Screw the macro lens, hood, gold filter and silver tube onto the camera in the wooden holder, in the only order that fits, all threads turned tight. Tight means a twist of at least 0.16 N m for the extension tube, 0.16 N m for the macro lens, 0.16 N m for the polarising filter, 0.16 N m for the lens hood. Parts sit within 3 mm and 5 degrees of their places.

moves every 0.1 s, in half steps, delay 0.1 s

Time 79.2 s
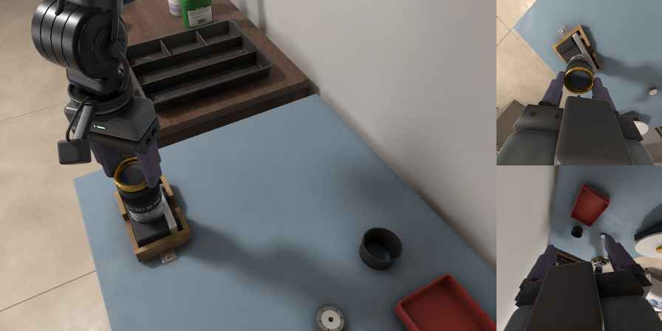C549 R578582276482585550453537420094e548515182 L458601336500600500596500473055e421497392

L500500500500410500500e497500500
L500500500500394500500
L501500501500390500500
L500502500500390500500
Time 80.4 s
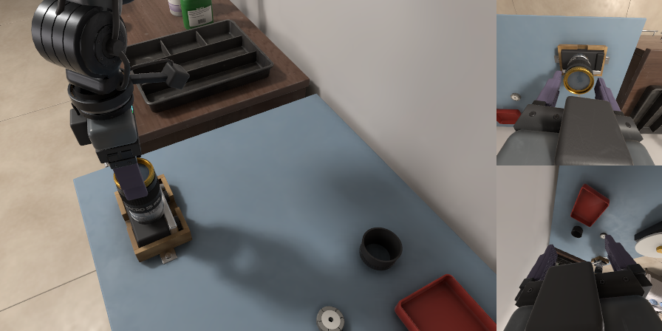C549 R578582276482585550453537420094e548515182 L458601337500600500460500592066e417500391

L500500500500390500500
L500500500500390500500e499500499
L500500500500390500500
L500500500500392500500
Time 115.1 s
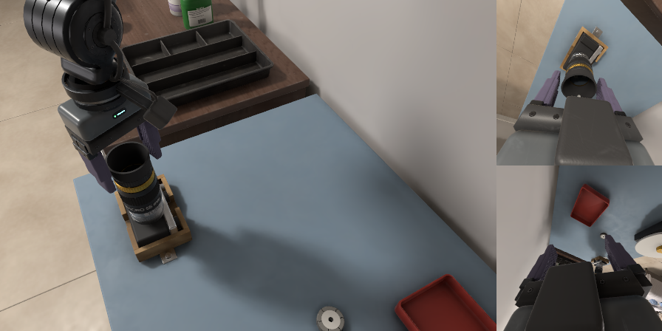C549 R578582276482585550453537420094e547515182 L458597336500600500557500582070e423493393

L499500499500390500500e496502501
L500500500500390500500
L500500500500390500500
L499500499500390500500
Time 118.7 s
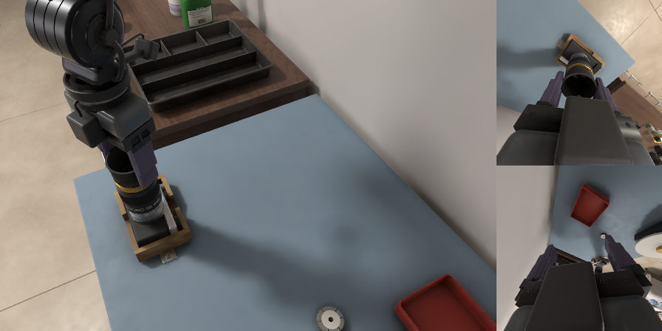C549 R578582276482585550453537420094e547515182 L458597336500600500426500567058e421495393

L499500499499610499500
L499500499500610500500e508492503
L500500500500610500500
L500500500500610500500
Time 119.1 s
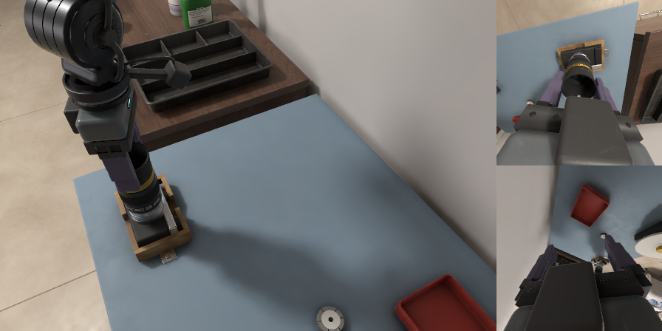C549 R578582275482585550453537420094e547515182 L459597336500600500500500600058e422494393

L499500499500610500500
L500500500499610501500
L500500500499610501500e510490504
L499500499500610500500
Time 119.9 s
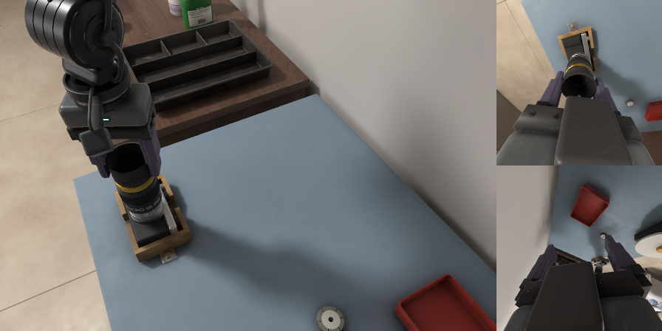C549 R578582276482585550453537420094e547515182 L459597336500600500600500497058e425492394

hold
hold
L500500500499498501512
L500500500500496500500
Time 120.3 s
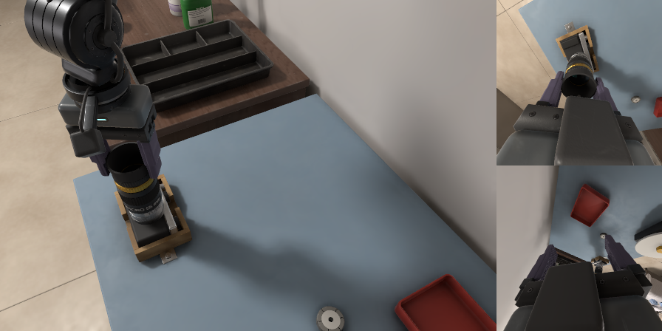C549 R578582276482585550453537420094e547515182 L458597336500600500600500493058e425492394

L500500500500492500500
L500500500500480500500
L499500501500444500500e500498500
L500500500500410500500
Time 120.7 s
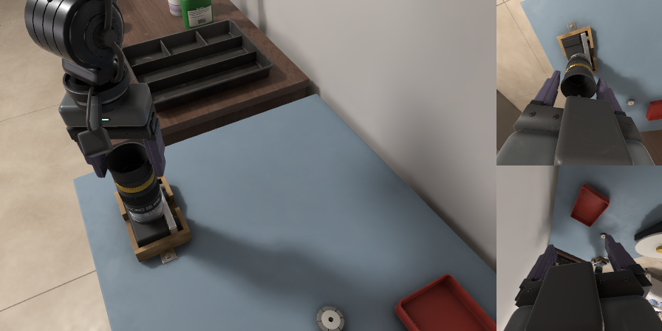C549 R578582276482585550453537420094e547515182 L458597336500600500600500507070e425492394

L500500500500394500500
L500500500500390500500
L500500500500390500500
L500500500500390500500e496504499
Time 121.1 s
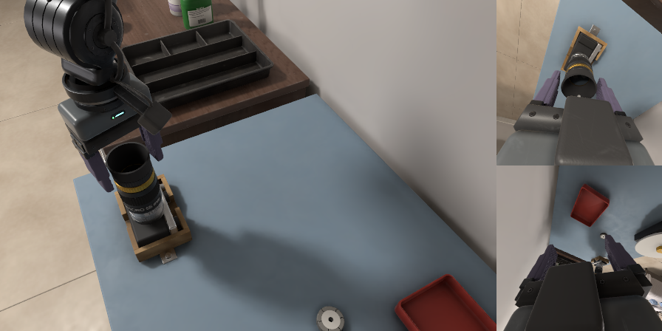C549 R578582275482585550453537420094e547515182 L458597336500600500565500576070e424493393

L500500500500390500500
L503500500500390500500
L500500500500390500500
L500500500500390500500e499502499
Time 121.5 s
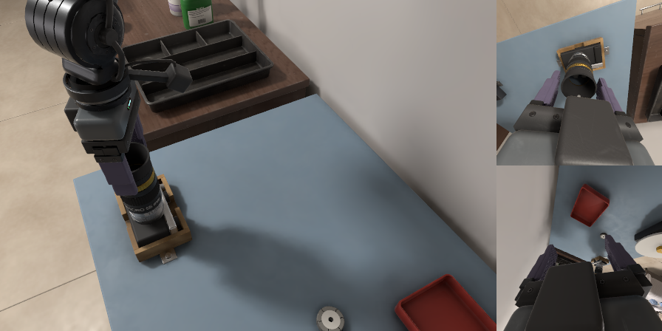C549 R578582276482585550453537420094e547515182 L459597336500600500497500600070e422494393

L500500500500390500500
L500500500500392500500
L497500500500392500500
L500500500500390500500
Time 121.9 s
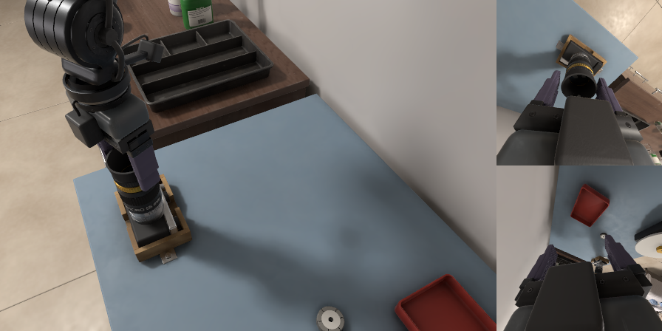C549 R578582275482585550453537420094e547515182 L458597336500600500418500557070e421495393

L500500500500390500500e500504497
L500500500500390500500
L501500499500390500500
L500500500500390500500
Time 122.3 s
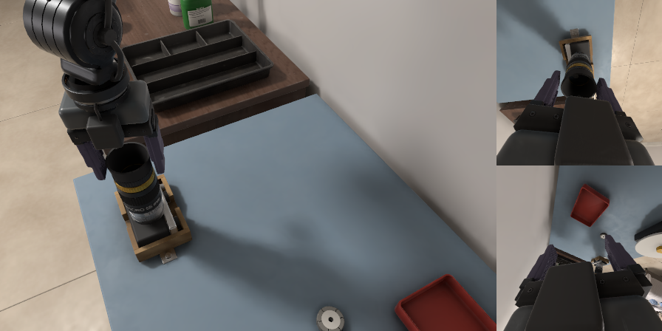C549 R578582276482585550453537420094e547515182 L458597336501600500403501477070e419496392

L500500500500390500500
L500500500500390500500e501502499
L500500500500390500500
L501500501500390500500
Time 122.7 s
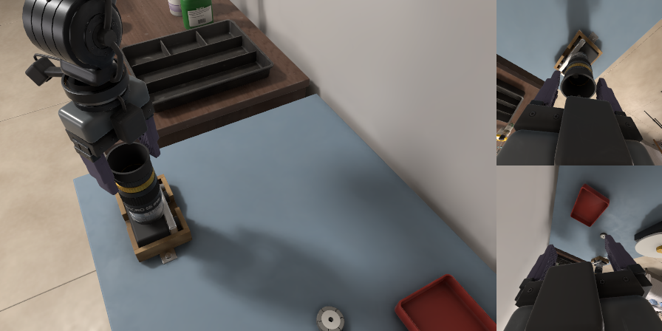C549 R578582275482585550453537420094e547515182 L458597336500600500452501412070e419497392

L500500500499392501500
L500500500499390501500
L500500500500390500500e499502499
L500500500500398500500
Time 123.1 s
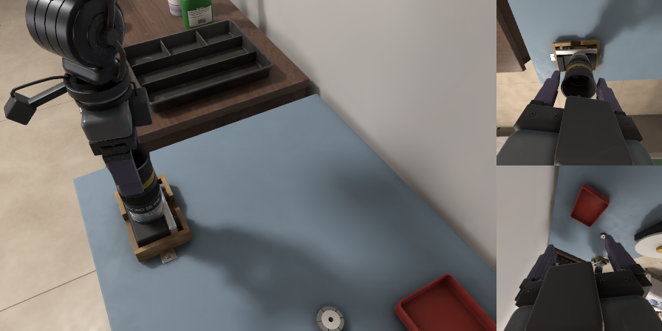C549 R578582276482585550453537420094e547515182 L458597336500600500533500406070e417499391

L500500500500436500500
hold
hold
hold
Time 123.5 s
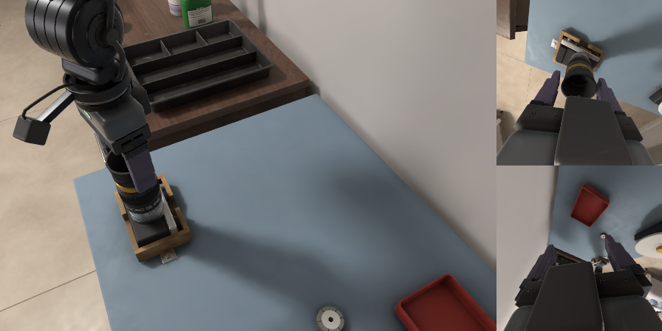C549 R578582276482585550453537420094e547515182 L458597336500600500566500425070e417499391

L500500500500502500482
hold
L500500500500508500500
L500500500500520500500
L500500500500554500500
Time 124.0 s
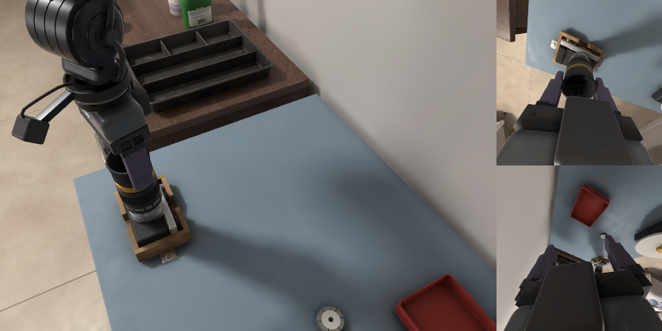C549 R578582275482585550453537420094e547515182 L458597336500600500562500422059e417499391

L500500500500590500500
L500500500500606500492e508494503
L500500500500608500500
L500500500500608500500
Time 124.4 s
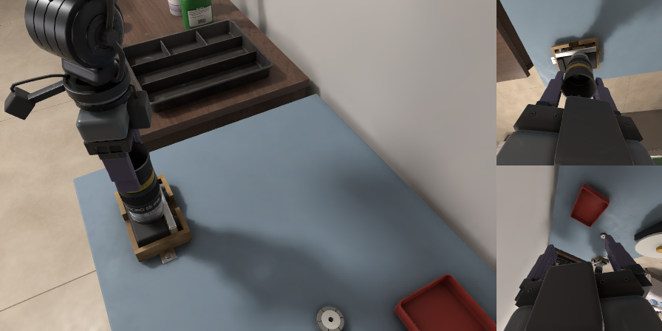C549 R578582276482585550453537420094e547515182 L458597336500600500501500400059e418498392

L500500500500608500500
L500500500500608500500e506492503
L500500500500608500500
L500500500500608500500
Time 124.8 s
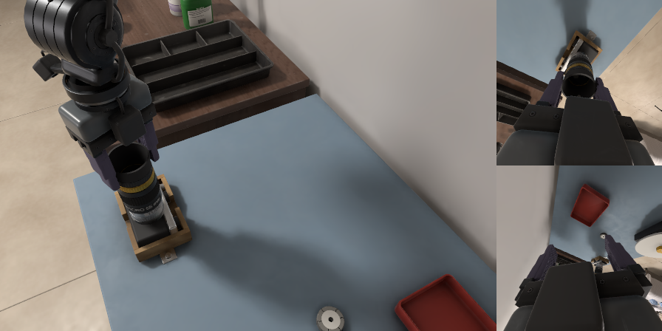C549 R578581276482585550453537420094e548515182 L458597336500600500427500432058e419497392

L500500500500608500500
L500500500500610500500e508492503
L500500500500608500500
L500500500500608500500
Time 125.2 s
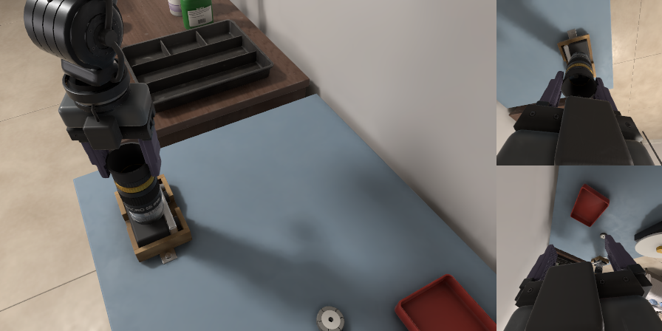C549 R578582276482585550453537420094e547515182 L458597336500600500400500507058e420496392

L500500500500608500500
L500500500500608500500
L500500500500610500500e508492503
L500500500500610500500
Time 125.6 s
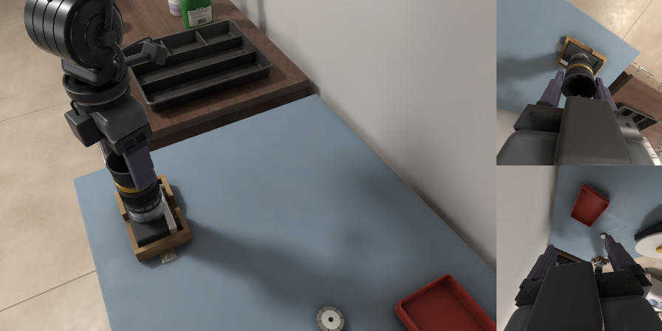C549 R578582276482585550453537420094e547515182 L458597336500600500437500578058e421495393

L500500500500608500500
L500500500500608500500
L500500500500608500500
L500500500500608500500e510492501
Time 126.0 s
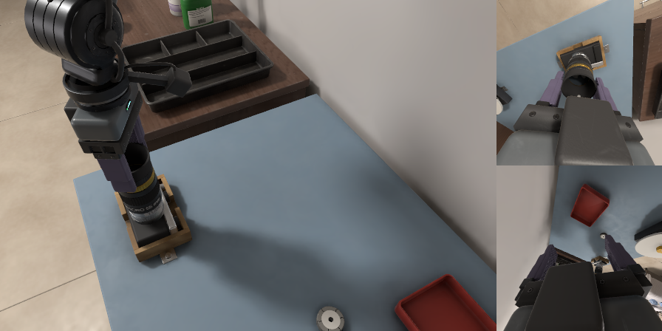C549 R578582276482585550453537420094e548515182 L458597336500600500515500599058e422494393

L500500500500610500500
L500500500500612500500
L500500500500612500500
L501500499500612500500e514492503
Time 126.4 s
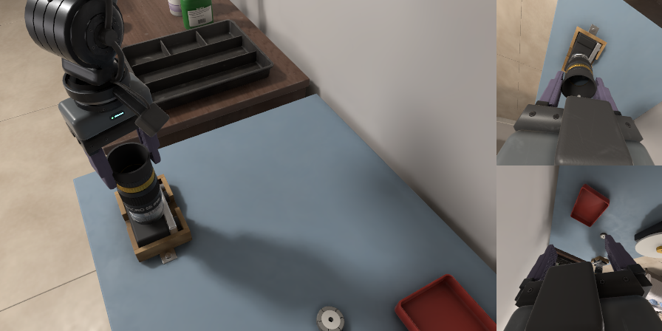C549 R578582276482585550453537420094e547515182 L458597336500600500575500566059e423493393

L500500500500604500500
L500500500500568500500
hold
hold
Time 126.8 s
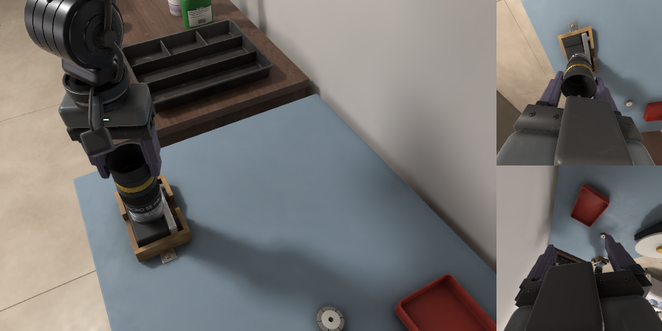C549 R578582275482585550453537420094e548516182 L458597336500600500600500503059e425491394

L500500500500504500500
hold
L500500500500504500512
hold
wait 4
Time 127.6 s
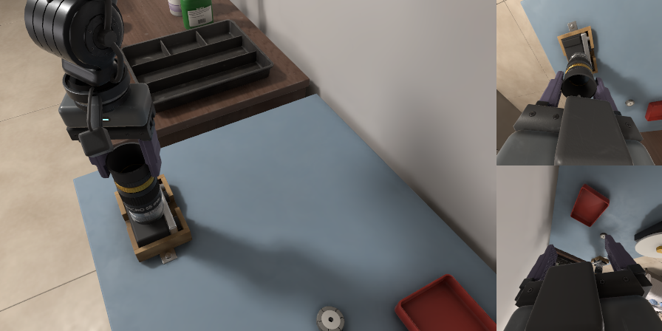C549 R578582275482585550453537420094e548516182 L458597336500600500600500502065e425492394

hold
hold
L500470500500500500524
L501442499
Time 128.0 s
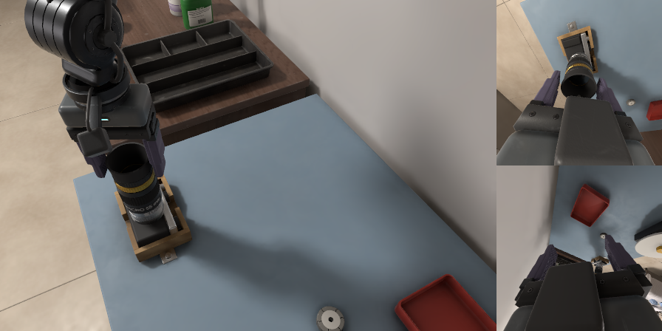C549 R578582275482585550453537420094e548516182 L458597336500600500600500501071e425492394

L514440497
L525452491
L541468487
L551484483500500503500
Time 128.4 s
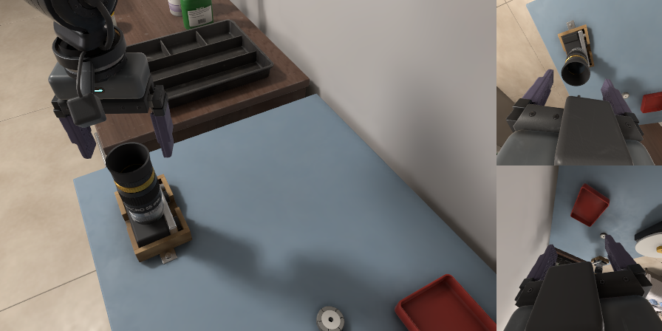C549 R578582276482585550453537420094e548516182 L460587336500600500600500501094e427487395

L558494482
L557498480e571498486
L542500486
L528500491
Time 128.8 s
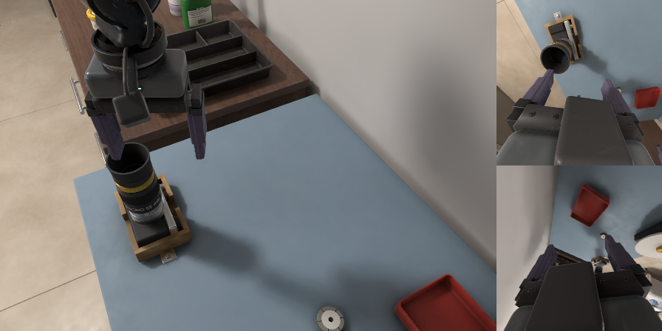C549 R578582275482585550453537420094e548515182 L473583331499600500600501501094e442487392

L513500496
L504500499
hold
hold
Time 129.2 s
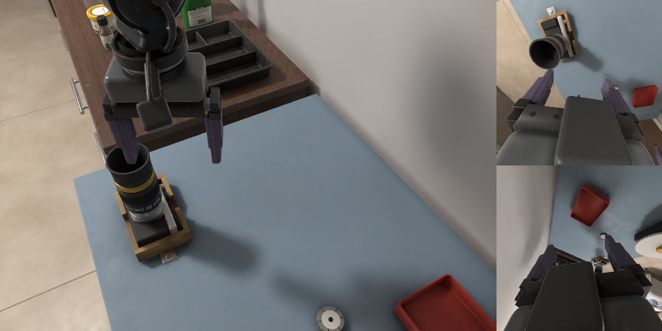C549 R578582276482585550453537420094e547515182 L477583330499600500600501501094e447487391

hold
hold
hold
hold
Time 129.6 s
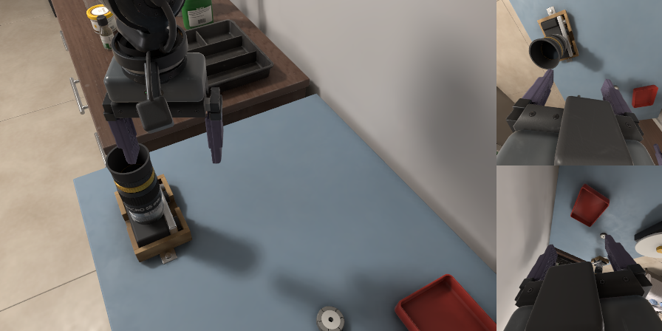C549 R578582276482585550453537420094e547515182 L477583330499600500600501501094e447487391

hold
hold
hold
hold
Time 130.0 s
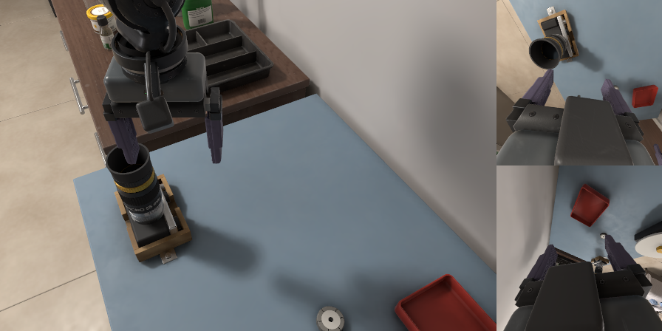C549 R578582276482585550453537420094e547515182 L477583330499600500600501501094e447487391

done
